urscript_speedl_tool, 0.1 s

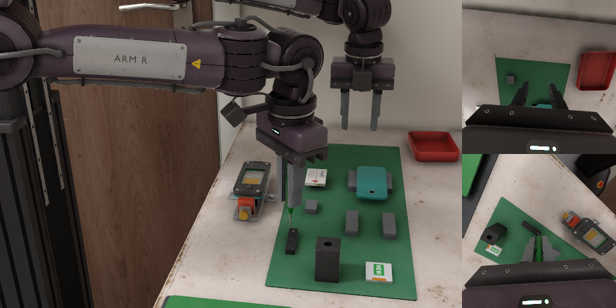R 70 427 763, 0 100 0, -49 0 87, 13. L 224 431 1039, 0 100 0, 98 0 -20, 42. Base. Camera 496, -2 42 91, 100 4 0

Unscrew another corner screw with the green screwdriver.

speedl(in_tool([0.004, 0.001, -0.031, 0.00, 0.00, 0.18]), a=5) # right
rq_move(254) # right
speedl(in_tool([0.000, 0.000, 0.000, 0.00, 0.00, 0.00]), a=5) # left
rq_move(158) # left
set_base([0.000, 0.000, 0.00])
